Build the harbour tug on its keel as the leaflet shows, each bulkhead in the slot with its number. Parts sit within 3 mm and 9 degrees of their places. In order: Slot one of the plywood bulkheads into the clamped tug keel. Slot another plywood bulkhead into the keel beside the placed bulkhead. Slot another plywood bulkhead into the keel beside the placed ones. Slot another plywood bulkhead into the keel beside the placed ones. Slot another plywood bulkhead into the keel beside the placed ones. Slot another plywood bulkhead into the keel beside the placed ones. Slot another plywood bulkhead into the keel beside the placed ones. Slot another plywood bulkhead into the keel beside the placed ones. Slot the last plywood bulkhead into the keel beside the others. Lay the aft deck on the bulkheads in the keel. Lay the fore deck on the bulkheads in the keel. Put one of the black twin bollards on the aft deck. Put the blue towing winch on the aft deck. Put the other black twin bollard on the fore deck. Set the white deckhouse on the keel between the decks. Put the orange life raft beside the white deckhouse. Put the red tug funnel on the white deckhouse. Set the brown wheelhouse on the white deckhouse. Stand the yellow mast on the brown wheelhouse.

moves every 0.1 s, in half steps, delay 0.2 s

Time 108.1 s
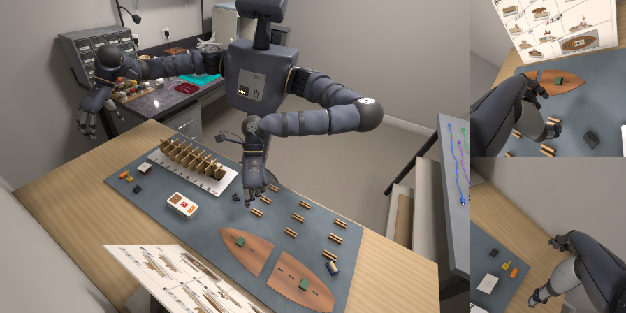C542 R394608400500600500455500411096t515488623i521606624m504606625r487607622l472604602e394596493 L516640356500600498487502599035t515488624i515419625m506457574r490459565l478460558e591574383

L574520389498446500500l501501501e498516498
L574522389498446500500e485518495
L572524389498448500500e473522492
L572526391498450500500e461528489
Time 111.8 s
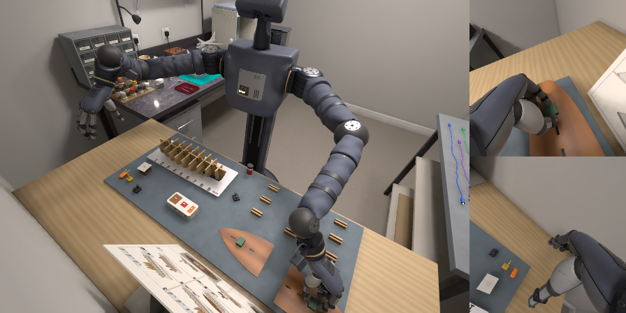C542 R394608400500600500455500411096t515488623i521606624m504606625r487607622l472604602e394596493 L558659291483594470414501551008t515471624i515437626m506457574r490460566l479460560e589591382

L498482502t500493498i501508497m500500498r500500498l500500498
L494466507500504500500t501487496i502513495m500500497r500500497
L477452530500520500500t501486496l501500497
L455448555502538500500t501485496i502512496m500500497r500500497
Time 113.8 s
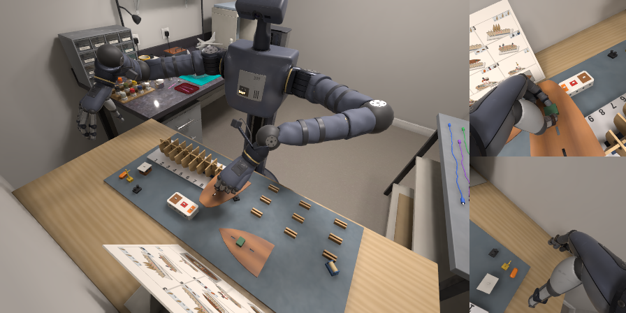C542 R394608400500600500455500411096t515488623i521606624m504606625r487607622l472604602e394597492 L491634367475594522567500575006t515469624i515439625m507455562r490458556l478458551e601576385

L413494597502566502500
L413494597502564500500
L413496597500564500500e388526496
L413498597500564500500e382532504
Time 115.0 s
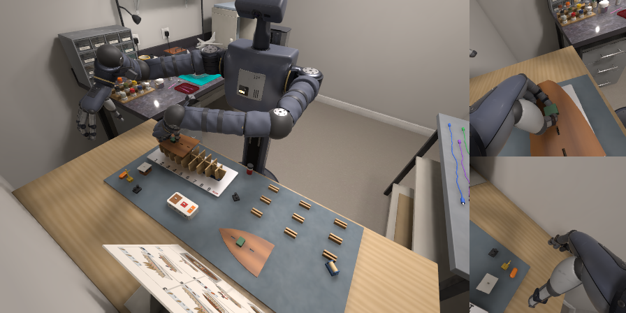C542 R394608400500600500455500411096t515488623i521606624m504606625r487607622l472604602e394596492 L441634423515594531589500455006t516469624i515439625m507455562r490458556l478458551e534590390

L500500498
hold
L500502500
L498506500
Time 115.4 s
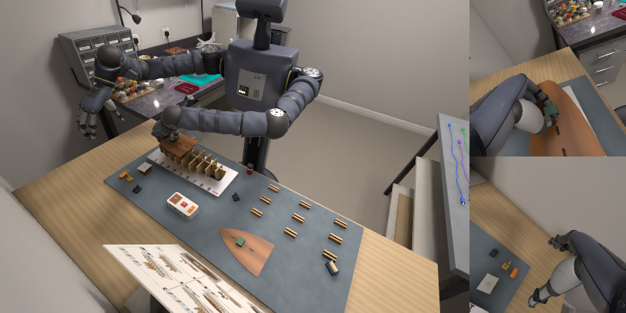C542 R394608400500600500455500411096t515488623i521606624m504606625r487607622l472604602e394596493 L440635424516594531588501453006t516469624i515439625m507455562r490458556l478458551e531591392

L498512500498502500500
L498514500
L500514500
L500514500
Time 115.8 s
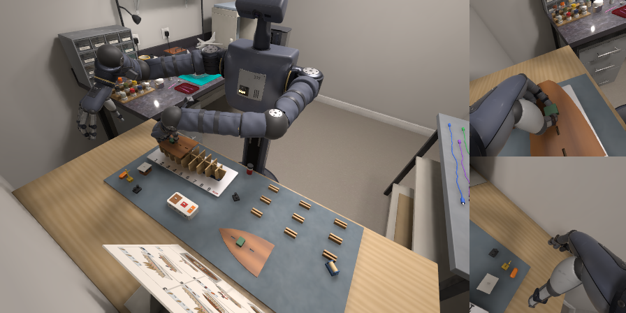C542 R394608400500600500455500411096t515488623i521606624m504606625r487607622l472604602e394596493 L440637424516594530588500452006t516469624i515439625m507455562r490458556l478458551e531592393

L500512500
L500510500
L500508500
hold
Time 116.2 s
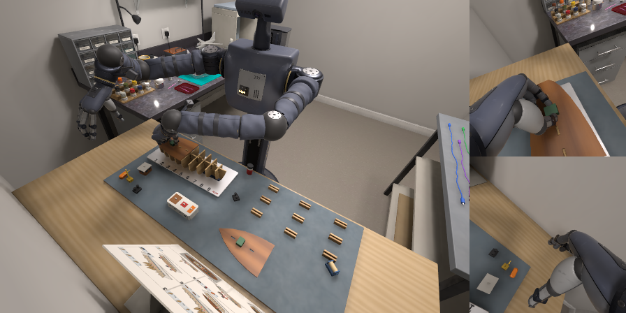C542 R394608400500600500455500411096t515488623i521606624m504606625r487607622l472604602e394596493 L439640424516594530588500452006t516469624i515439625m507455562r490458556l478458551e531594393

hold
Lt500493498i501507498
L500500500t500501500i500501500
L502500498t500502500i500498500
Lt500503500i500497500
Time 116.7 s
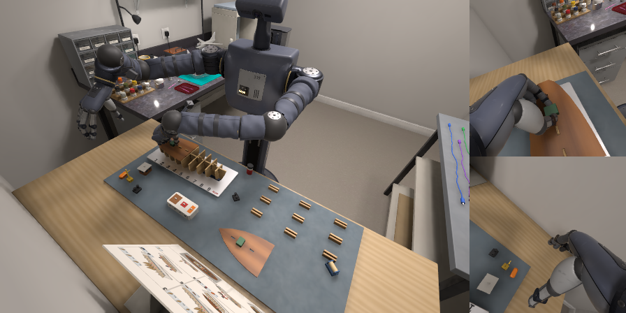C542 R394608400500600500455500411096t515488623i521606624m504606625r487607622l472604602e394596493 L439640424516594530588500452007t516469624i515439625m507455562r490458556l478458551e531594393

Lt500503500i500496500
L502496498
L505480497500498500500t500501500i500497500m500500502r500501502l500501501
L508464490498494502500m500501505r500501504l500501504
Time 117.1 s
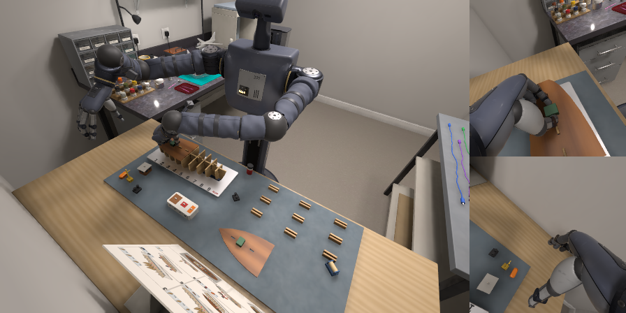C542 R394608400500600500455500411096t515488623i521606624m504606625r487607622l472604602e394596493 L440640424516594530588500452011t516472624i515436625m507455562r490458556l478458551e531594393

L532468460491480504500m500500507l500501503e554462467
L558478425486466507500r500501506l501502505e597454452
L577492402482456508500m500500502r500501505l501500503
L583506396480452508500m500500502r500501505l500500503
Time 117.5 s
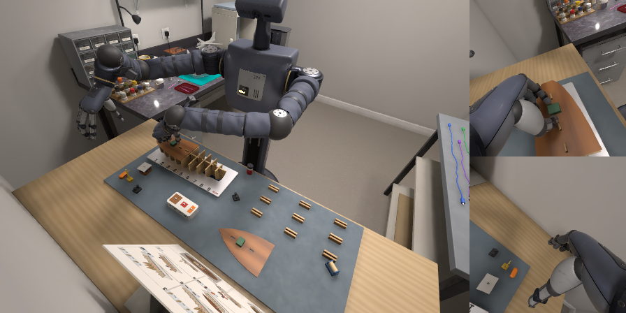C542 R394608400500600500455500411096t515488623i521606624m504606625r487607622l472604602e394596493 L442635420513595527591500458014t515473624i515433626m507456567r490459559l478459554e536589389

L582516398478450505500m500500502r500500502l500500502
L580520399477450501500r500500502e601460488
L578520397478450499500m499500502e585458496
L578522397478450497500m499500502l501500501e571468502
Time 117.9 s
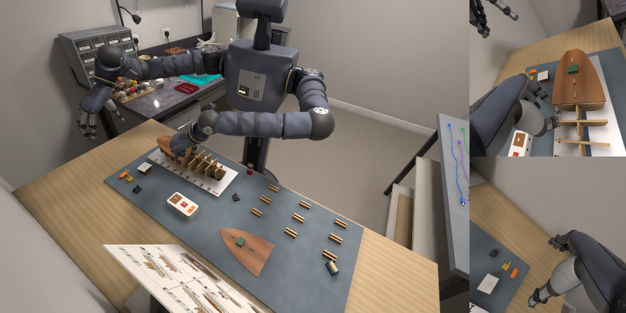C542 R395608400500600500455500411096t515488623i521606624m504606625r487607622l472604602e394596492 L460636398500599515600501493014t515474624i516433626m507456570r490460565l478460557e563581381

L578526397477450495500e561482503
L577528396477450493500m500500502l500500501e549496503
L575528396477450491500e536502502
L575530396480450489500e526506502
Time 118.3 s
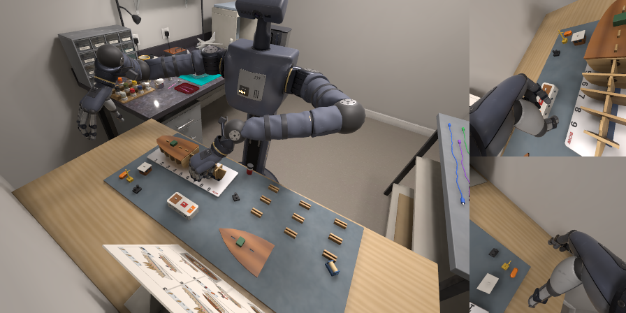C542 R394608400500600500455500411096t515488623i521606624m504606625r487607622l472604602e394596492 L477641375499600498595502530014t515474624i516433626m506456572r490460566l479460559e579575381

L575532396480450487500e512508501
L573532395481450485500
L567532400483452484500
L561528411485456484500
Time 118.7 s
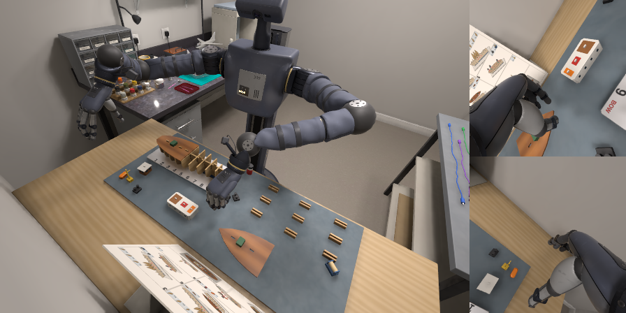C542 R394608400500600500455500411096t515488623i521606624m504606625r487607622l472604602e394596493 L494647352510598484578502563014t515474624i516433626m506456574r490460566l478461559e586576382

L545520434489468487500
L527514461494482492500
L512506482497492495500
hold
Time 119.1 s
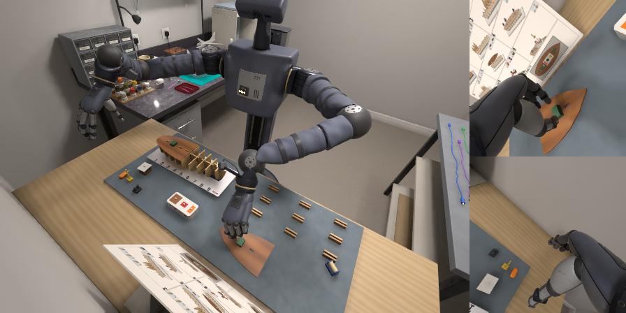C542 R394608400500600500455500411096t515488623i521606624m504606625r487607622l472604602e394596492 L508652333525595480555503583014t515473624i516433626m506456574r490460566l478461559e584579381

hold
hold
hold
hold
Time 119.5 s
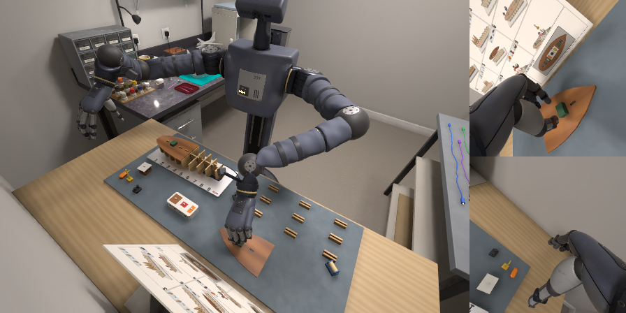C542 R394608400500600500455500411096t515488623i521606624m504606625r487607622l472604602e394596492 L510653331528594480552503585014t515474624i516433626m506456574r490460566l478461559e583580381

hold
L498500502
Le494492501
L500500500
hold
L502500500t499505500i499496500
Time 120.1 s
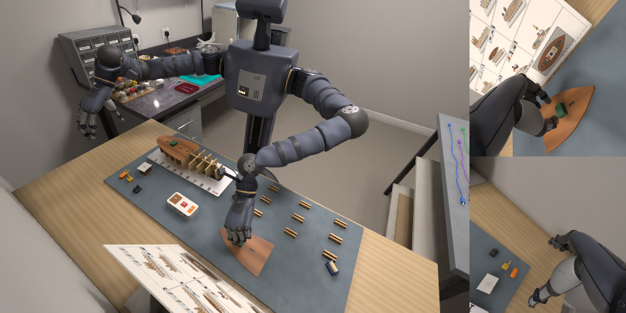C542 R394608400500600500455500411096t515488623i521606624m504606625r487607622l472604602e394597492 L510653331528594479553503585014t515474624i516433626m506456574r490460566l478461559e583579381

Lt499507500i499493500
L500506500t500506500
L500518500500498500500
L502530500i500499500
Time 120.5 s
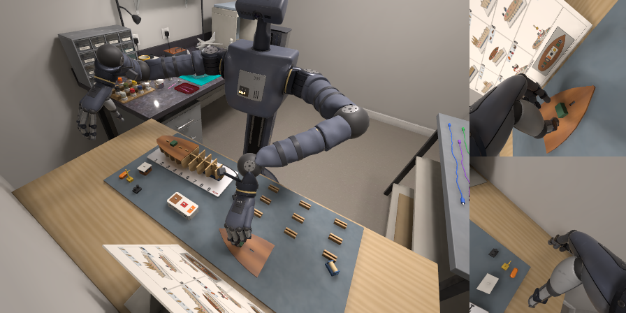C542 R394608400500600500455500411096t515488623i521606624m504606625r487607622l472604602e394597492 L510653331528594480553503585021t515478624i515428626m506456574r490460566l478461559e583579381

L502526498
L500516500500500502500
L500506500
hold
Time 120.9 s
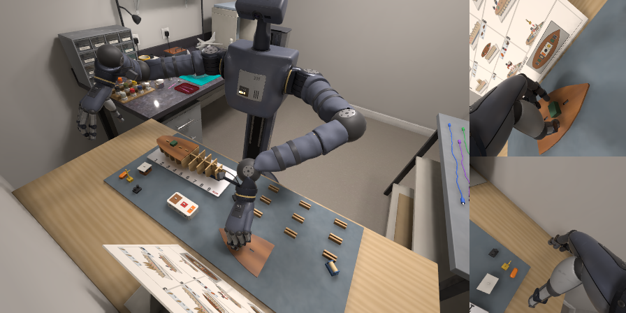C542 R394608400500600500455500411096t515488623i521606624m504606625r487607622l472604602e394597492 L510659331528594480552503586024t515480624i515426626m506456574r490460566l478461559e582582381

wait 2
Lt500495500i500506500
hold
Li500506500
Lt500497500i500506499
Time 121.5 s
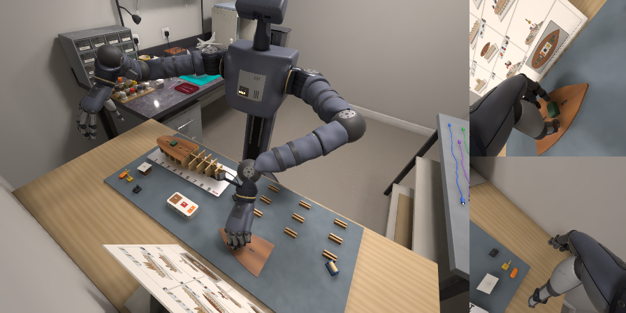C542 R394608400500600500455500411096t515488623i521606624m504606625r487607622l472604602e394597492 L510659331527594480552503585023t515479624i515427626m506456574r490460566l478461559e582582381

Lt500497500i500506499
Lt500497500i500506500
Lt500496500i500501500
Lt500497499i500502499
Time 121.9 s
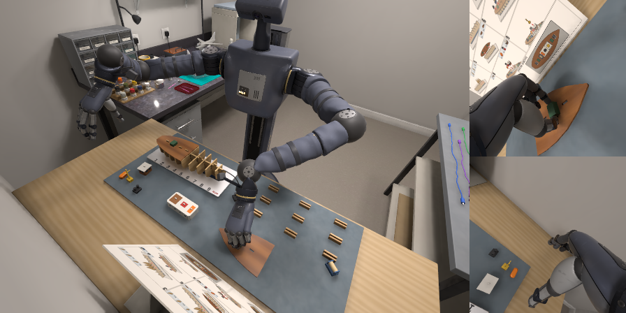C542 R394608400500600500455500411096t515488623i521606624m504606625r487607622l472604602e394597492 L510659331527594480552503585014t515474624i515434625m506456574r490460566l478461559e582582381

Lt500492498i501508497m500501498r500500498l501500499
Lt501488497i502513496m500500497r500500497l501500497
L500490502t501487497
L500472502500502500500t501487497i502513497m500500497r500500497
L495454513500516500500m500500497r500500497l501500498
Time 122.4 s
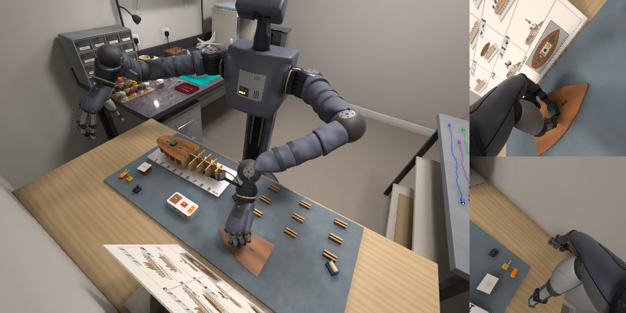C542 R394608400500600500455500411096t515488623i521606624m504606625r487607622l472604602e394597492 L510659331527594480552503585011t515473624i515436625m506456572r490460564l479461558e582582381

L489442532500540500500i502513496m500500497l501499498
L482442553500564500500m500500497r500500497l500499498e553462512
L476448569500582500500e560464515
L476460572502586500500t501486496m500500497r500499497l500500498e554472516
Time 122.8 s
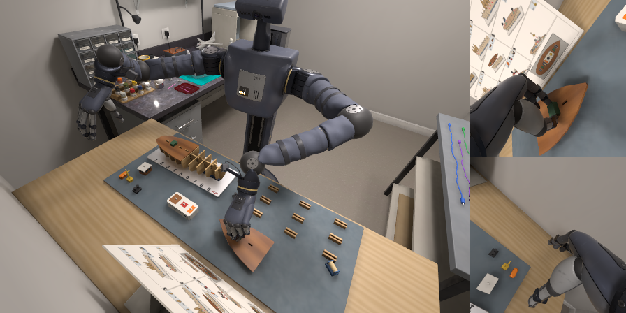C542 R394608400500600500455500411096t515488623i521606624m504606625r487607622l472604602e394597492 L508651334524594476564503577011t515473624i516437625m506456569r490460561l479460555e587578382

L477472565502580500500e536476514
L479478557502574500500m500500497l500499498e520468513
L480480555502568500500r499499498e510476508
L480482551500564502500e514516501
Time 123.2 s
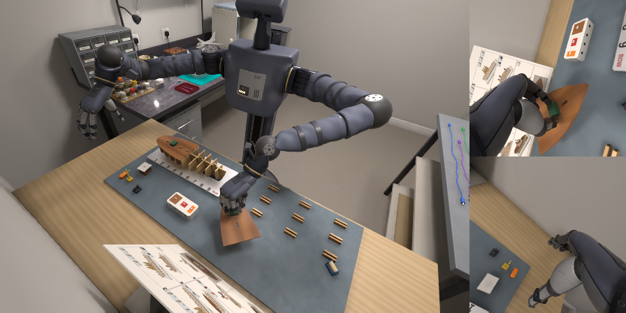C542 R394608400500600500455500411096t515488623i521606624m504606625r487607622l472604602e394596493 L503641348507594466596503527011t515472624i516437625m506456565r491459558l479460553e597571385

L481484549502564502500m500499499r499499499l500499499e518558494
L482486553502572500500e507586489
L478486561502582498500m500499499r500498499e485578486
L475488566502588498500e462554485
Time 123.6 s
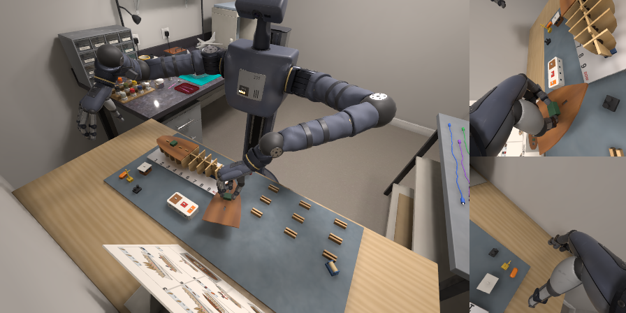C542 R394608400500600500455500411096t515488623i521606624m504606625r487607622l472604602e394596492 L497637359490594467598503478011t515472624i516437625m506456564r490458556l478458552e600574386

L470486571502594500500e442532483
L469488573502596500500e422522483
L468488571502596498500e407512485
L468492571502596498500e392512490
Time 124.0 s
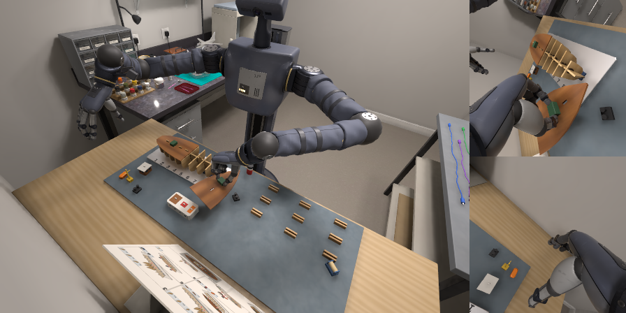C542 R394608400500600500455500411096t515488623i521606624m504606625r487607622l472604602e394596493 L491634376471594482558503418011t515472624i516437625m506455563r490457556l478458551e589587382

L467496573502596498500e386506497
Re500502498 L468500569500590498500e386504505
L470506559500578498500e395500511
Re499494504 L478510544500560498500e419496515
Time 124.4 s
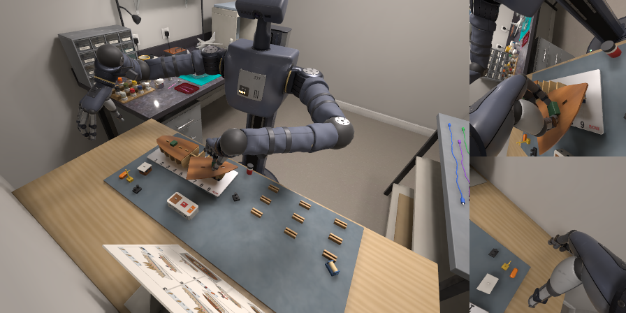C542 R394608400500600500455500411096t515488623i521606624m504606625r487607622l472604602e394597492 L484632390466594504499503400011t515472624i516437625m506455563r490457556l478458551e572588380

L488512528500538498500e446492511
L495508515500520500500e472496508
L499504506
hold
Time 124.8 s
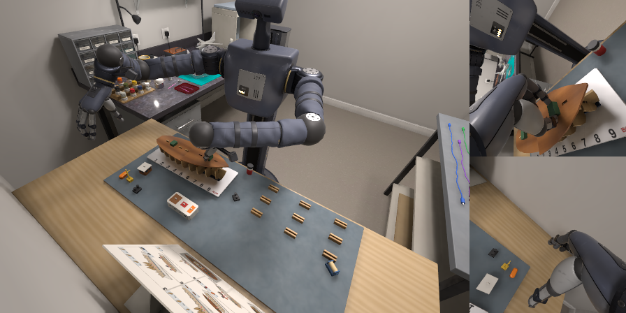C542 R394608400500600500455500411096t515488623i521606624m504606625r487607622l472604602e394596493 L479635400472594519453504412011t515472624i516437625m506455563r490457556l478458551e554588383

hold
hold
L502506500503498505500
L502512500506498512500
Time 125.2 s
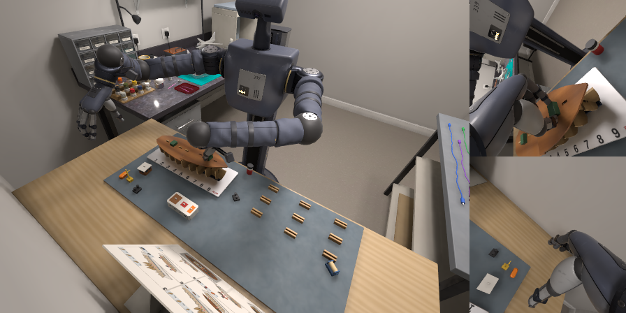C542 R394608400500600500455500411096t515488623i521606624m504606625r487607622l472604602e394596493 L479635401472594519452504413011t515472624i516437625m506455563r490457556l478458551e553588383

L502514500
L502514500
L500512500
L500512500
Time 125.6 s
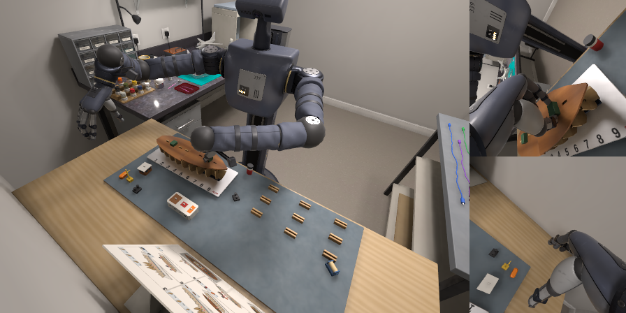C542 R394608400500600500455500411096t515488623i521606624m504606625r487607622l472604602e394596493 L479637401468592521452503412011t515472624i516437625m506455563r490457556l478458551e556590382

L500510500
L500508500t502487497
hold
hold
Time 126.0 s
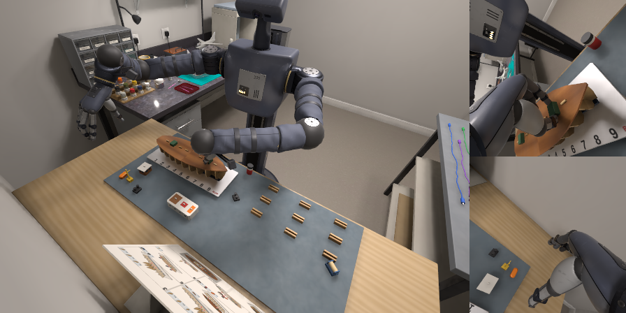C542 R394608400500600500455500411096t515488623i521606624m504606625r487607622l472604602e394596493 L479640401468592521452504412011t515472624i516436625m506455563r490457556l478458551e556592382

Lt501490497i501510497
Lt500497499i500503499
L500498500t500501500i500499500
Lt500502500i500498500
Lt500503500i500497500
L500498498t500504500i500496500
L498484498i500495500m500501505r500502504l501502503
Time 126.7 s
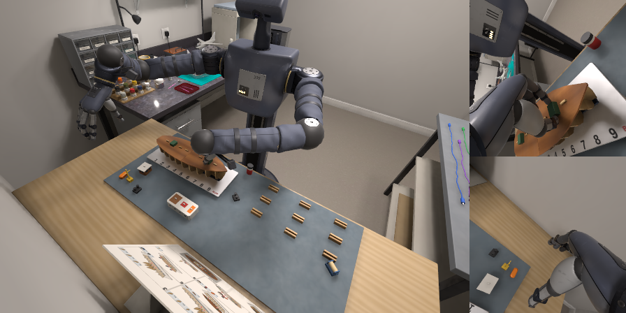C542 R394608400500600500455500411096t515488623i521606624m504606625r487607622l472604602e394596493 L479640401468592521452503412015t516474624i515434625m506455563r490457556l478458551e556592382

L494468499500496500500m500502507l500501503
L471466493500478500500m500501508r500502507l500501504e496480501
L444476485500456498500i500499500m500500506r500500504l500501502e487482503
L415492475500436498500m500500505r500500503l501503504e474496506
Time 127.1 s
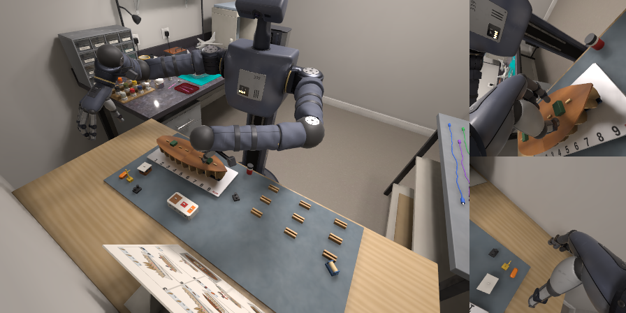C542 R394608400500600500455500411096t515488623i521606624m504606625r487607622l472604602e394596493 L478635400467592520455503411019t515478624i515429625m506456568r490459559l478459554e556590382

L396506471502422498500m500500502r500500502l501502503e474500508
L388518469502414498500m500500502r500500502l501501504e469502510
L386526468502412498500r500500502l500500502e464506513
L384532468502414500500r500500502e457502517
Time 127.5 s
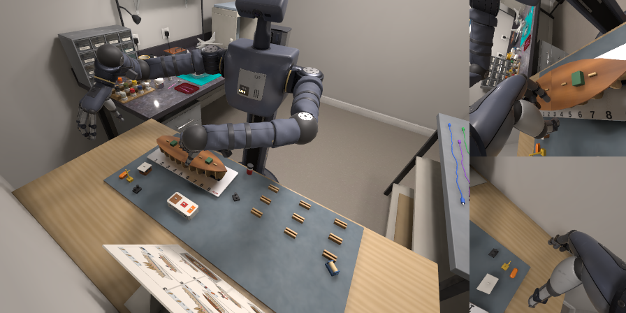C542 R394608400500600500455500411096t515488623i521606624m504606625r487607622l472604602e394596493 L458634394463593503504505400020t515478624i515428625m506457573r490459564l479462558e550588384

L384536468502414500500l500499501e441496524
L386542470502416500500r500501501
L392544472500420502500
L405544475500432502500e426518549
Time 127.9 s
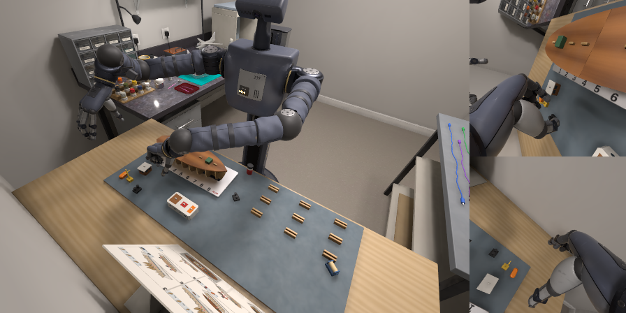C542 R394608400500600500455500411096t515488623i521606624m504606625r487607622l472604602e394596493 L434642386470594483563506422020t515478624i515428625m506456574r490459566l479461560e540588388

L423538479500444502500e435530551
L450532485500462502500
L471522491499478504500
L487510495500488502500
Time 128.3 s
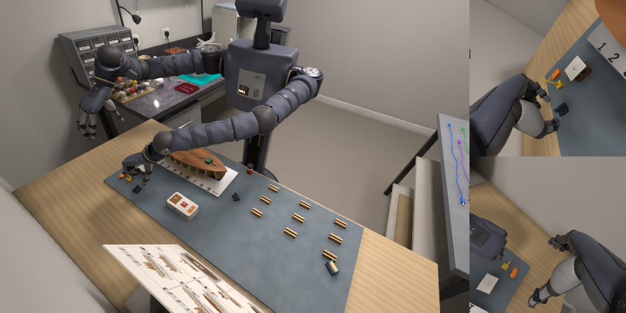C542 R394608400500600500455500411096t515488623i521606624m504606625r487607622l472604602e394596493 L415651380481594472592507461020t515478624i515428625m506456574r490460566l479461560e521593400

hold
hold
L500500500
hold
